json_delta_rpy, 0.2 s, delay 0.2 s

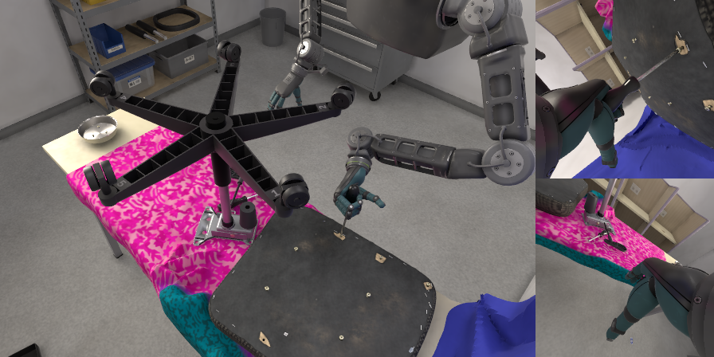R 162 -282 136, 0 0 -100, 100 0 0, 96, tips 15 -12 123, 21 106 124, 4 106 125, -13 107 122. L 382 298 228, 23 95 -20, -94 28 22, 26, tips -23 6 113, 20 -36 72, 5 -34 70, -9 -28 66. Base. Camera 940 666 1023, -41 -57 -71, -81 59 0

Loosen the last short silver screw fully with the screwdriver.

{"left": {"position": {"x": -0.5, "y": 0.8, "z": 0.3}, "rotation": {"roll": -0.3, "pitch": -0.1, "yaw": 0.4}, "grip": 0.26}}
